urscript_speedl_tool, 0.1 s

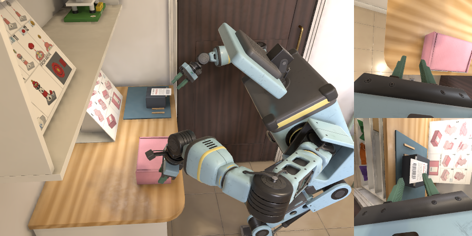R -3 798 1442, -72 58 -38, -52 -81 -27, 47. L -55 778 729, -34 92 19, 2 -20 98, 35. Base. Camera 915, 0 58 81, 100 0 0

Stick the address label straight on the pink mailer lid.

speedl(in_tool([-0.003, 0.000, 0.011, 0.00, 0.00, 0.00]), a=5) # right
rq_move(147) # right
speedl(in_tool([0.000, 0.000, 0.000, 0.00, 0.00, 0.00]), a=5) # left
rq_move(174) # left
set_base([0.000, 0.000, 0.00])
